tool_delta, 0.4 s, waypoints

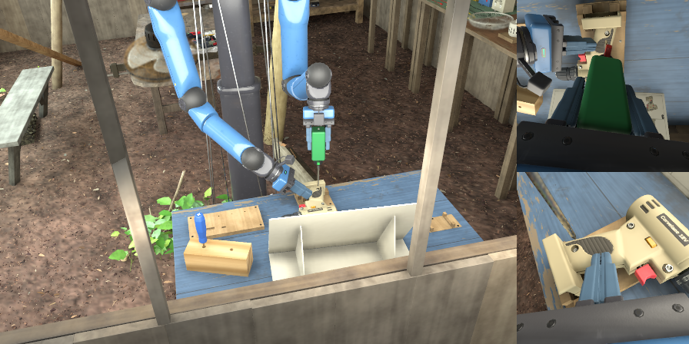R 99 972 1283, 78 61 -12, -16 1 -99, 0. L 138 792 1299, -2 98 -22, 100 0 -8, 46. Base. Camera 1854, -4 56 83, 100 7 0

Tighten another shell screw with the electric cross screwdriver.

R500500504500500500505 L438512520500500500490 B500500500
